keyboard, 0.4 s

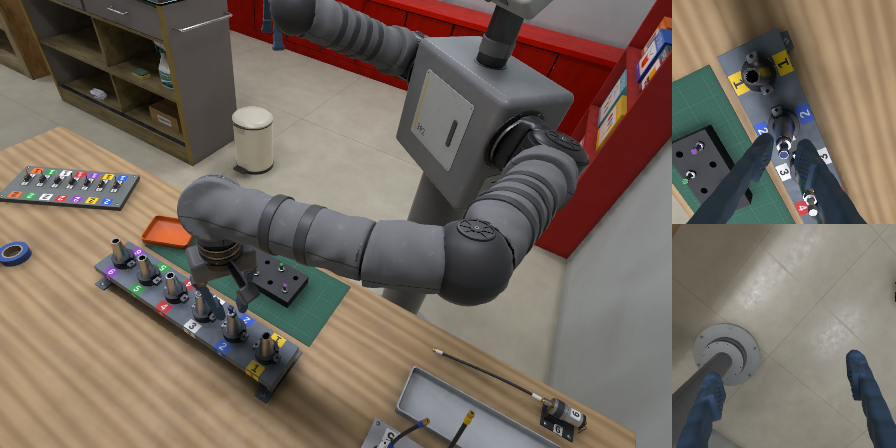R -146 409 1166, 0 100 0, -35 0 93, 124. L -131 610 377, 0 100 0, -90 0 -44, 23. Camera 762, 7 71 71, 99 -10 0

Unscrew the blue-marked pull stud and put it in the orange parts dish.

L> k1 e49
